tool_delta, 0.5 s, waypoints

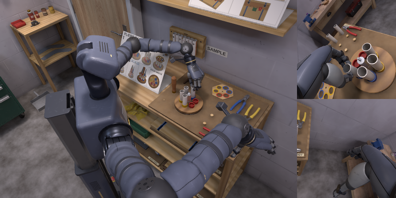R 290 698 421, 0 100 0, 96 0 27, 96, tips 15 -12 123, 21 106 124, 4 106 125, -13 107 122, -28 104 102. L 184 880 962, 1 100 -3, -43 3 90, 18, tips 16 -32 123, 23 -66 125, 6 -64 124, -10 -43 56, -22 -42 51. Base. Camera 1004, -6 70 71, 100 9 0

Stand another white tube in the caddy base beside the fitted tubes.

R500500500 L501500506500501500487t501500500i500501500m500501500r500501500l500500500 B500500500
